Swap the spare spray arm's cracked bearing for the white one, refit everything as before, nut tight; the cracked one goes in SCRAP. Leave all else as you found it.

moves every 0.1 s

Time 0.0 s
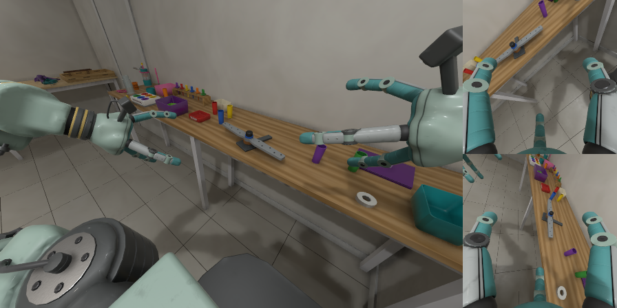C536 R545531313456544578588505547142t500418647i571541647m429541647e622547245 L454556338567558545556500417142t500582647i571459647m429459647e369561275

R500499498t500501500i499500500m501500500 L500499499t500499500i499501500m501500500
R503501500498501501500t500509500i492496500m508496500 L505501503500503499500t500491500i492505500m508505500
R506504503495503503500t500512500i490494500m510494500 L514506511500507498500t500488500i490506500m510506500
R512509507489507505500t500511500i491494500m509494500 L529511518499513498500t500489500i490506500m510506500
R518515511485510507500t500508499i491495499m509495499 L545516522499519500500t500492500i490505500m509505500
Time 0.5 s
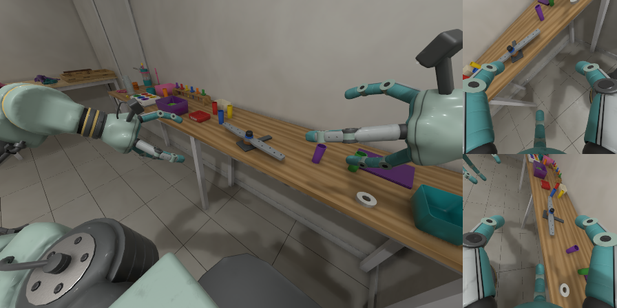C536 R547532314457547577589509545125t500429647i561535647m439535647e622548245 L457558341570557542551499414125t500571647i561465647m439465647e369562279

R522520514481512508500t500506500i491495500m509495500 L560516518500523503500t500494500i490505500m510506500
R526524516480513509500t500505500i491495500m509495500 L570514510501525506500t500495500i490505500m510506500
R528526518479514509500t500506500i490494500m510494500 L576510500503524509500t500495500i491506500m510505500
R531529519479515509500t500507500i490494500m510494500 L578507492504524512500t500493500i490506500m510506500
R533531521479516509500t500508500i490494500m510494500 L578506485505522514500t500492500i490506500m510506500
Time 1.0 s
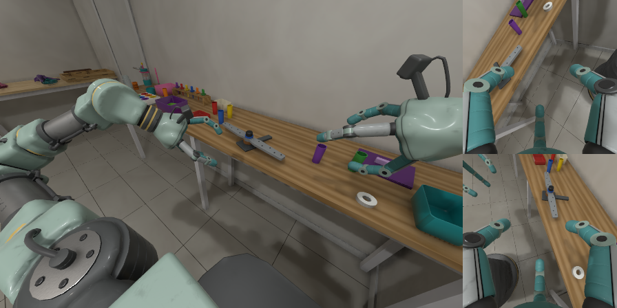C536 R557543321464563569593530522095t500440647i546527647m454527647e622548245 L484563344574564518520504402095t500560647i546474647m454473647e378554308

R535534523480517508500t500508500i496498500m504498500 L578506481506521515500t500492500i490506500m510506500
R538536525480517508500t500508500i496498500m504498500 L577508478506520517500t500492500i490506500m510506500e586482591
R540538527480518508500t500508500i497498500m503498500 L577510476507518518500t500491500i490506500m510506500
R541539528480518507500t500499500i499499500m501499500 L575512474508517520500t500491500i490506500m510506500
R541540528481518507500t500510499i482490497m518490497e491509515 L574514473509515521500t500490500i495503500m505503500
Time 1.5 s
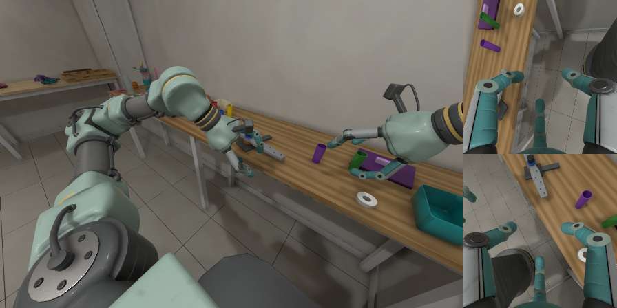C536 R571557331470577557591541492081t500449647i541524647m459524647e621549246 L512568337561579506494513401064t500547647i532482647m468482647e408547342

R539541528481518507500t500504500i499499500m501499500e489509517 L572517471509514522500t500488500i496502500m504502500
R537542528482518507500t500514498i485491496m515491496 L571520469510512522500t500488500
R532539525484517507500t500499500i507504501m493504501 L569522467511511522500t500495499i491505498m509505498
R527533521487515506500 L568523466512510522500t500483494i475514489m525514489
R518523514491511504500t500495501 L560521467511509520500t500493498i492505497m508504497
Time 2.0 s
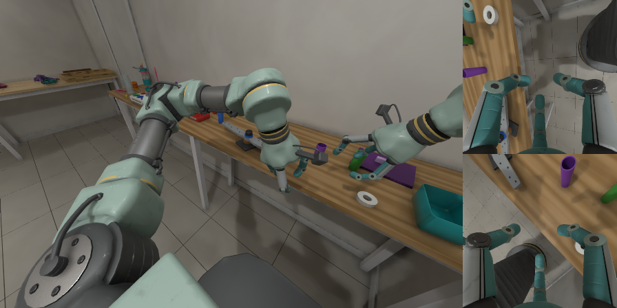C536 R583570340474585546583544466068t500456646i535520646m465520646e616551252 L535575327539592508476519405040t500533646i522487645m478487645e452535355

R510513507 L550518471510508517500t500500501i507496502m493496502
R504505502i502501500m498501500 L535512478508506511500
L520507486
hold
hold
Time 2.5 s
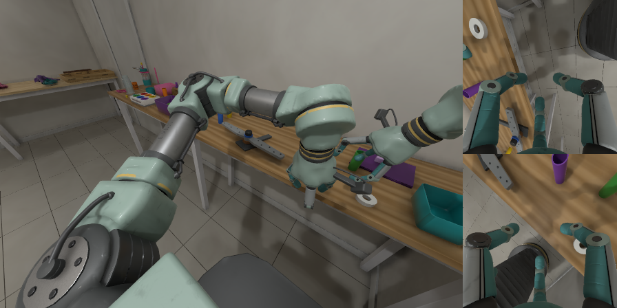C536 R585574343475586544580544459076t500454647i540523647m460523647e615552254 L548580320525596515465523409050t500533647i528484647m472484647e477529352

hold
L500499499500500500500
hold
hold
hold
R499497498 L499498498
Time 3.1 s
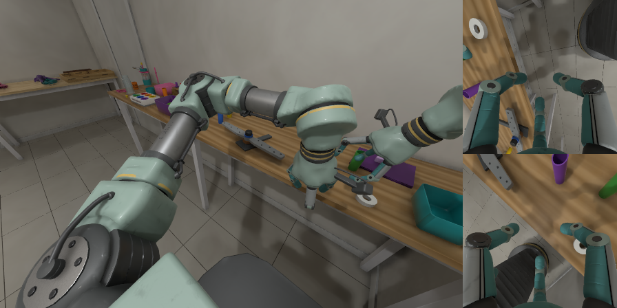C536 R585574343475586544580544459076t500454647i540523647m460523647e615552254 L549580320525596515465523409050t500533647i529483647m471483647e478529352

L499497498
hold
hold
hold
hold
B501502500
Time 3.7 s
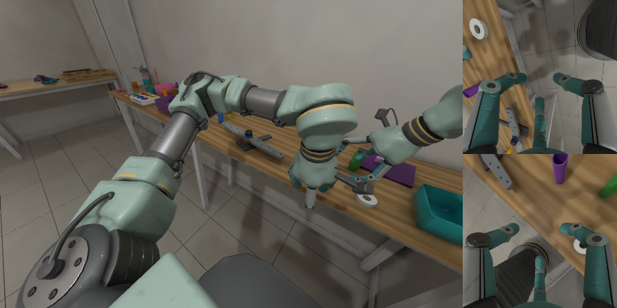C536 R585574342475586544580544459076t500454647i540523647m460523647e615551254 L548580320525596515465523409050t500533647i529483647m471483647e478528352

B505507500
B511515501
B517524501
B523533502
R497500503 B528540502
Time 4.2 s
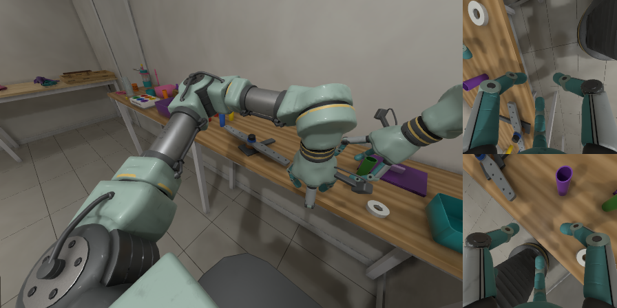C536 R585574343475586544580544459076t500454647i540523647m460523647e615551253 L548580321525596515465524409050t500533647i529483647m471483647e478529351

B532546503
B536551503
B539556503
B541559503
B542561503
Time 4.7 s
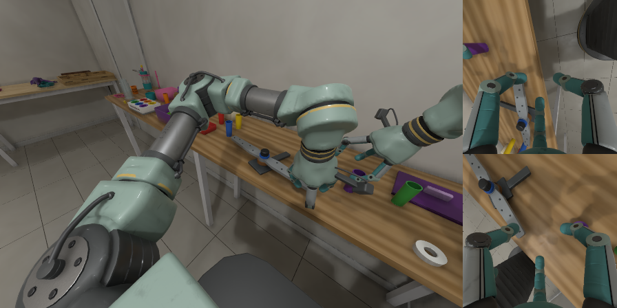C536 R585574343475586544580544459076t500454647i540523647m460523647e616551251 L549580320525596515465523409050t500533647i529483647m471483647e479529349

B543562504
B543562504
B542560504
B540557503
B537552503
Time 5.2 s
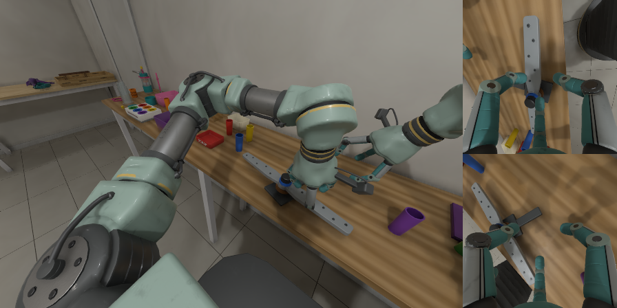C536 R585574342475587543580544459076t500454647i540523647m460523647e616551250 L548580320525596515465523409050t500533647i529483647m471483647e479528348

B533547502
B529540502
B524534502
B518526502
B512518501
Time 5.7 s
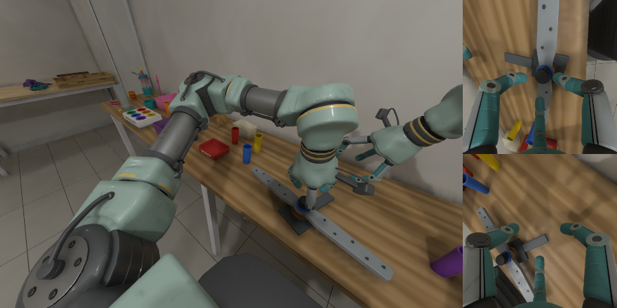C536 R585574342475587543580543459076t500454647i540523647m460523647e616551251 L548580319525596515465523409050t500533647i529483647m471483647e478528350

B506509500
hold
hold
hold
hold
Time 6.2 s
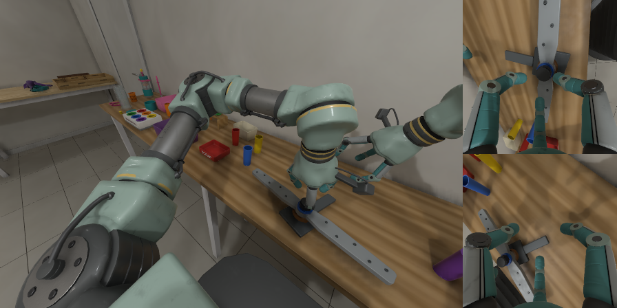C536 R585573342475586544580544459076t500454647i540523647m460523647e615551254 L548580320525596515465524409050t500533647i529483647m471483647e477528353

hold
hold
hold
hold
R497511501 L501501499499502503500
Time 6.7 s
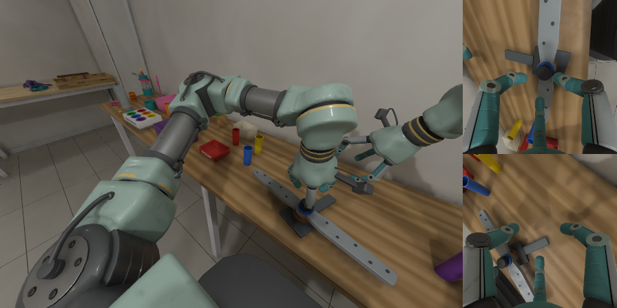C536 R585574342475586544580544459076t500454647i540523647m460523647e615551254 L548580320525596515465523409050t500533647i529483647m471483647e477529352

R495525505 L502503499497504506500
R491545510 L504507500495507511500
R489556513 L506510501494509515500
R490556511500501500500 L507513501493511517500
R493549507 L507515500492511517500
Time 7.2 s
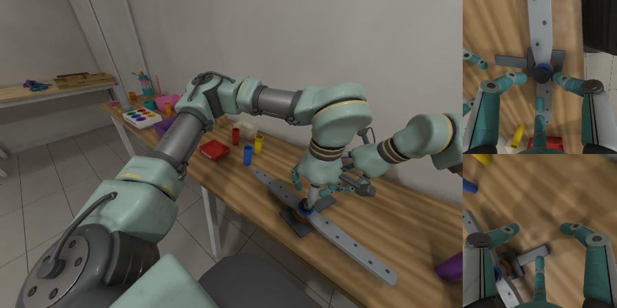C536 R582591346475587543580544459076t500454647i540523647m460523647e613561256 L550584320511599507454511412050t500533647i529483647m471483647e482529351

R496537502 L505518500493509514500
R498527500 L503521499495507510500
R499521499 L501521499
R499517499 L500519499
R500512499 L499513499
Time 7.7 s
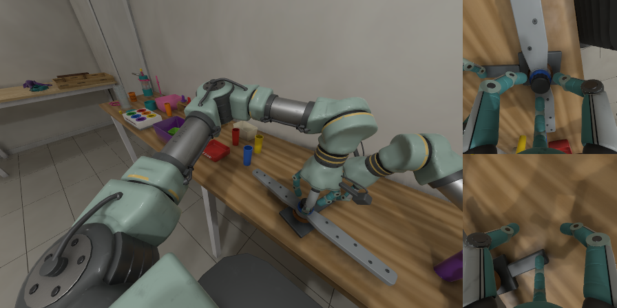C536 R582600347475586544580544459074t500454647i540523647m462521646e613568255 L551591320500600501447500415050t500533647i529483647m471483647e487532350

L499507499
Rm497504501
hold
Rm494508502
R499504500m493509502
Rm493510503
Rm492511503
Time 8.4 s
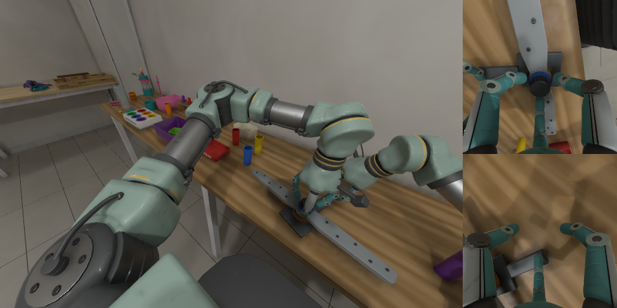C536 R582601347475587543580544458072t500454647i540523647m464518645e613568256 L551593320500600501447501415050t500533647i529483647m471483647e488533351

Rm491512503 L500499500
Rm490513503 L500499501
hold
Rm489514502
Rm488514502
Rm488515502
